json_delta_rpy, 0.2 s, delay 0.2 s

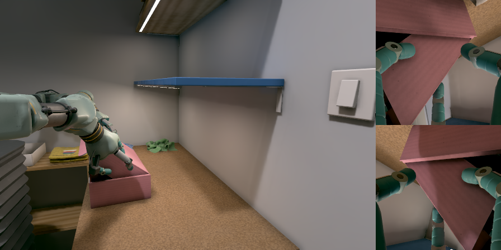R 539 -43 138, 38 55 -74, -73 67 12, 66, tips 0 -40 146, 36 21 146, -36 21 147. L 491 277 136, 53 -41 -74, 50 86 -12, 66, tips 0 40 147, 36 -21 146, -36 -21 146. Base. Camera 584 -784 385, 23 96 -17, 97 -23 1

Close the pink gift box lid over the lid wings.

{"right": {"position": {"x": -2.7, "y": -0.2, "z": -4.6}, "grip": 0.46, "middle": {"middle_x": 0.3, "middle_y": 0.1, "middle_z": -1.0}}, "left": {"position": {"x": -2.8, "y": 0.0, "z": -4.4}, "rotation": {"roll": -0.1, "pitch": -0.1, "yaw": 0.5}}}
